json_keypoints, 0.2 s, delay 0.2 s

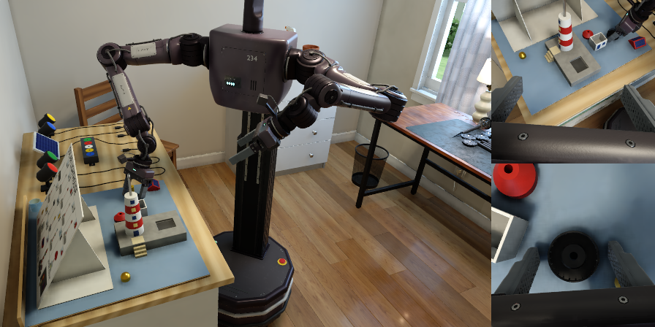R 409 -311 28, 39 -12 -91, -31 -95 0, 76. L 491 128 364, 17 -75 -63, -98 -19 -4, 110. Base. Camera 1403 462 879, -82 -28 -50, -35 94 5
{"right": {"points": [362.8, -296.0, 137.7, 424.2, -265.3, 28.3, 394.5, -356.4, 28.0]}, "left": {"points": [470.4, 218.5, 440.4, 427.1, 115.9, 361.6, 554.7, 140.2, 367.0]}, "base": [0.0, 0.0, 0.000]}

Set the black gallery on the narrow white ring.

{"right": {"points": [363.9, -296.0, 138.5, 421.3, -275.3, 28.6, 398.1, -346.5, 28.6]}, "left": {"points": [470.3, 218.6, 440.4, 427.0, 116.0, 361.5, 554.6, 140.3, 367.0]}, "base": [0.0, 0.1, 0.000]}
